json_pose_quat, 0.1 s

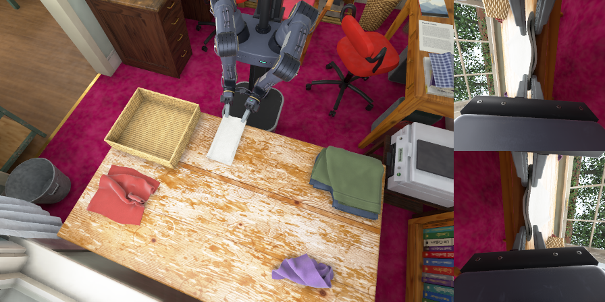R 485 -49 772, 91 20 -37, 36 8 93, 15. L 488 49 772, 91 -19 -37, -36 8 -93, 7. Base. Camera 1133 221 1837, -38 -17 -91, -33 94 -4
{"right": {"position": [0.485, -0.049, 0.772], "rotation": [0.350, 0.518, 0.646, 0.439], "gripper": 0.015}, "left": {"position": [0.488, 0.049, 0.772], "rotation": [0.354, -0.521, 0.645, -0.434], "gripper": 0.007}, "base": [0.000, 0.000, 0.000]}

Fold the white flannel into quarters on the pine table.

{"right": {"position": [0.484, -0.050, 0.769], "gripper": 0.011}, "left": {"position": [0.486, 0.050, 0.769], "rotation": [0.353, -0.520, 0.645, -0.434]}}
